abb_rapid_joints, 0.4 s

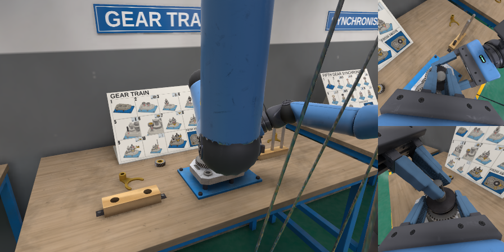R joints -6 -13 96 63 -55 100, 448 -15 154, 45 78 -43, 87 -50 0, 67. L joints -19 -6 110 26 -73 138, 453 -11 196, 32 -56 -76, -87 -50 0, 22. Torso joints 845. Base. Camera -225 417 493, 86 -37 -35, -40 -92 -1
T_ROB_R: MoveAbsJ [-5.8,-12.6,95.7,63.4,-54.9,99.6], vmax, fine, tool0;
T_ROB_R: g_MoveTo 67.4;
T_ROB_L: MoveAbsJ [-18.8,-6.0,110.3,26.3,-73.5,138.3], vmax, fine, tool0;
T_ROB_L: g_MoveTo 21.8;
Set_torso [845.0];
Set_base [0.0,0.0,0.0];

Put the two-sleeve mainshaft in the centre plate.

T_ROB_R: MoveAbsJ [-5.8,-12.5,94.9,64.4,-54.7,98.6], vmax, fine, tool0;
T_ROB_R: g_MoveTo 57.5;
T_ROB_L: MoveAbsJ [-18.9,-6.3,110.3,26.4,-73.1,138.2], vmax, fine, tool0;
T_ROB_L: g_MoveTo 0.0;
